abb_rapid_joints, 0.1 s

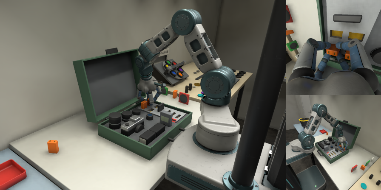R joints 67 -69 29 111 25 35 -60, 506 -257 78, 5 -34 -94, 69 69 -22, 29, tips 0 -24 156, 24 0 156, 0 24 156, -23 0 156. Torso joints 590. Base. Camera -92 680 563, 53 -76 -38, -81 -58 4
MoveAbsJ [66.7,-69.3,28.9,111.0,25.1,35.2,-59.6], vmax, fine, tool0;
g_MoveTo 29.0;
Set_thumb [0.0,-24.4,156.2];
Set_index [23.8,0.0,156.4];
Set_middle [0.0,23.6,156.2];
Set_ring [-23.2,0.0,156.3];
Set_torso [590.5];
Set_base [0.0,0.0,0.0];

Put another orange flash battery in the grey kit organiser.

MoveAbsJ [66.7,-69.3,28.7,111.0,25.1,35.3,-59.7], vmax, fine, tool0;
g_MoveTo 33.2;
Set_thumb [0.0,-27.7,156.3];
Set_index [27.3,0.0,156.5];
Set_middle [0.0,26.8,156.3];
Set_ring [-26.4,0.0,156.4];
Set_base [0.1,0.0,0.0];
